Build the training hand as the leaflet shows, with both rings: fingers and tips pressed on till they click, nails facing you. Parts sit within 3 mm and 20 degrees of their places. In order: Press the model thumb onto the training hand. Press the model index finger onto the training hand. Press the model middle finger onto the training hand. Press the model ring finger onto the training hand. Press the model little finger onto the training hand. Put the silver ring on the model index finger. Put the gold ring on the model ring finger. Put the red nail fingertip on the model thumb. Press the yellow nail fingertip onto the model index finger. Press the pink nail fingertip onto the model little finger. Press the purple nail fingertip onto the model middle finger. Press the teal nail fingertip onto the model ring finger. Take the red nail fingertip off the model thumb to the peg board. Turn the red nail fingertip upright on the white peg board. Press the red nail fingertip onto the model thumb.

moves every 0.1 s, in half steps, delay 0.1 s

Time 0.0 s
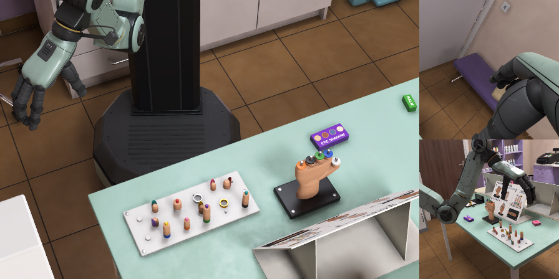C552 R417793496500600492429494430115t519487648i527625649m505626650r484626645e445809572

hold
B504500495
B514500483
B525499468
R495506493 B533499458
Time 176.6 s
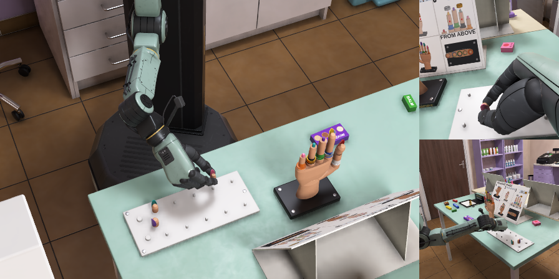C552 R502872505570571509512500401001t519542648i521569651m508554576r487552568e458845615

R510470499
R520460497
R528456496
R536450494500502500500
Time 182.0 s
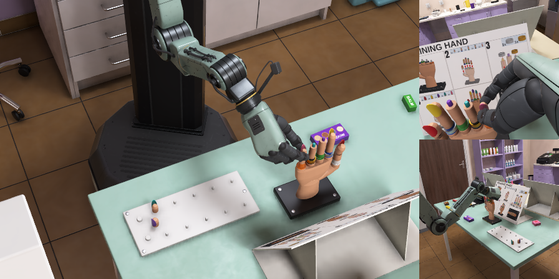C552 R556836497571571501500500400000t521542648i527568651m508554576r487552568e476838595

hold
Rt507525490
hold
Rt506519493i500479491
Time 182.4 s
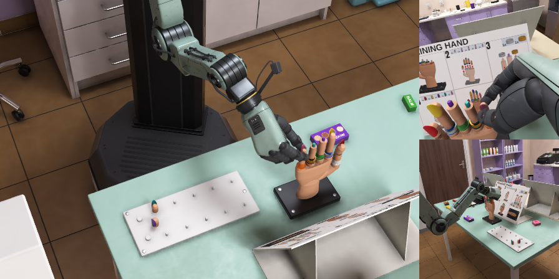C552 R556836497571571501501500400000t520542648i525568651m508554576r487552568e476838595

Rt502507499i500493498
Rt500499500i501500500
R500500500i503500500
Ri501500500
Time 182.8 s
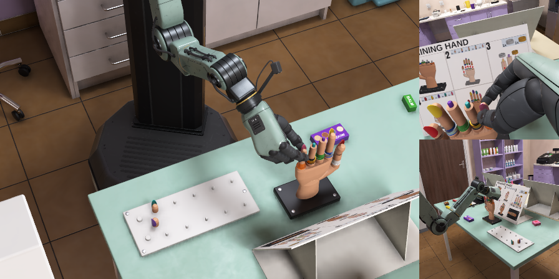C552 R556835497571571500501500400002t520540649i525570651m508554576r487552568e476838595

Rt500500499i500500499
Rt500498500i500503500
Rt500494500i499508499m500499504r500498503
Rt500493500i497508499m500498508r500497507
Rt500496500i497505499m500498509r500497508
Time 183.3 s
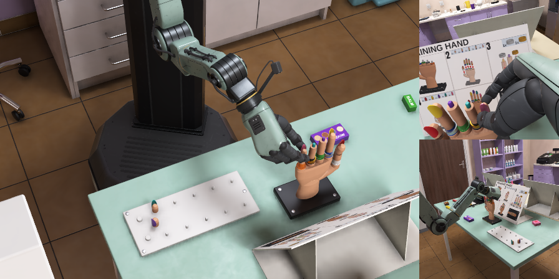C552 R556835497571571500500500400008t520536649i525575650m508553578r487551569e476838595

Rt500499500i497501500m500500507r500498508
Rm500501506
Rm500500503r500500503
Rm500500503
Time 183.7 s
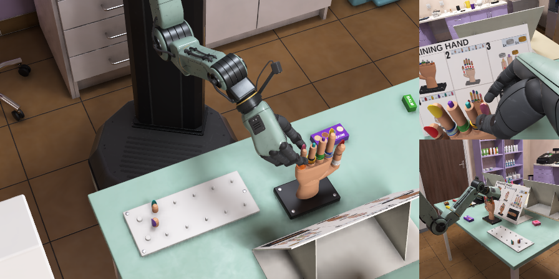C552 R556835497571571500500500400012t520534649i521578650m508552588r487548578e476838595

Ri499500500r500500501
R498498500t499499500i499502500
R486490499
R472482496
R458486496t500499500
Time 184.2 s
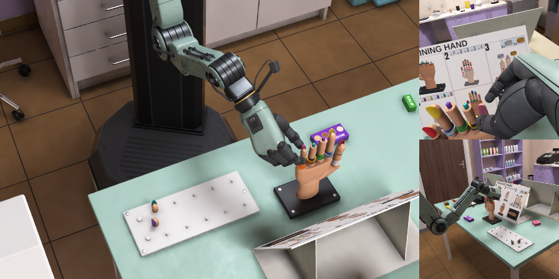C552 R554834497571571500500500400013t519533649i520580650m508552590r487548579e476838595

R444494493502498504500
R435502488500492508500
R429508484499488514500
R421514483499484522500
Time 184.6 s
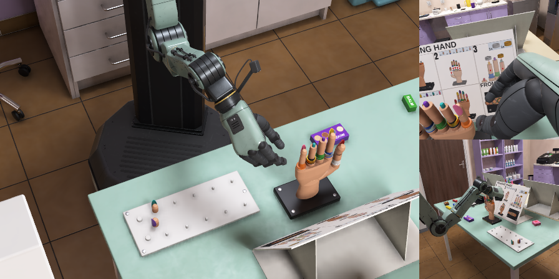C552 R541833495568574503504500400014t519533649i520580650m508552590r487548579e472839593

R415518483499478526500
R413522481496476528500
R413524481494478528500
R415528481494478530500
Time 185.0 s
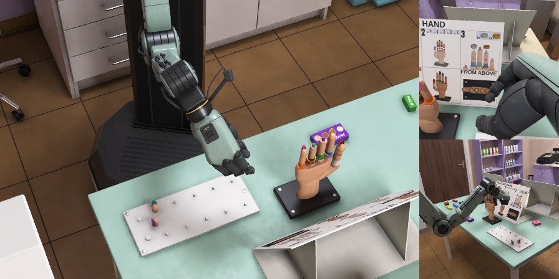C552 R521838491551586510520499402014t519533649i520580650m508552590r487548579e468837587

R415530483492476530500
R415532483492476528500
R417534483490478527500
R419536483488478527500
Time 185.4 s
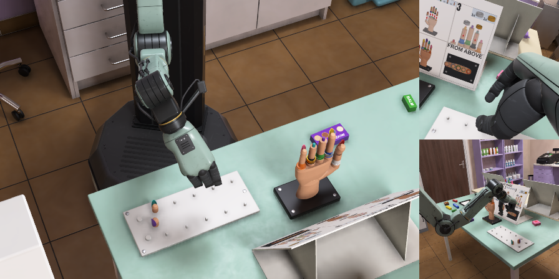C552 R498847487527596511540500408014t519533649i520580650m508552590r487548579e462834582

R421538483486476527500
R423538486487478525500
R429538486487482521500
R437538486489484517500
